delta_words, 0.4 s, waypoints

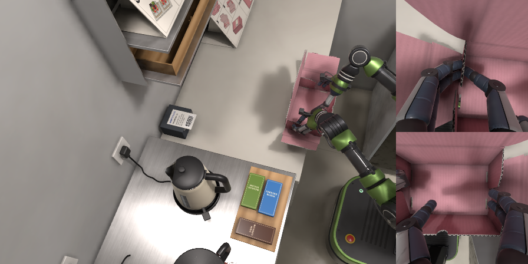R 316 1307 797, -41 90 16, 26 -5 96, 97, tips 0 -58 146, 12 56 147, -12 57 147. L 206 1338 679, -53 82 20, 34 0 94, 0, tips 0 8 143, 12 -6 145, -12 -6 146. Base. Camera 1386, -14 88 45, 99 16 0

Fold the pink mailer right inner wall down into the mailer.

R right 56 up 87 away 67 tipaway 1 cw 7 tipleft 8 open 2t500499500i500502499m500501500 L left 1 down 7 near 1 tipright 1t500479489i500519491m500519490 B500500500
